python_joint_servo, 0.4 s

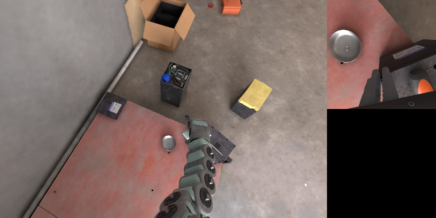R joints -4 4 21 9 49 -21 -45, 404 -280 202, 0 0 -100, 19 -98 0, 7. Torso joints 94. Base. Head -26 69. Camera 271 -24 1288, 33 -16 -93, -43 -90 0
arm.servo_j([-0.078, 0.066, 0.372, 0.157, 0.853, -0.360, -0.786])
arm.gripper.move(0.007)
torso.move(0.094)
base.move(0.000, 0.000, 0.000)
head.move(-0.449, 1.198)

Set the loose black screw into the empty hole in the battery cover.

arm.servo_j([-0.069, 0.056, 0.378, 0.170, 0.862, -0.366, -0.766])
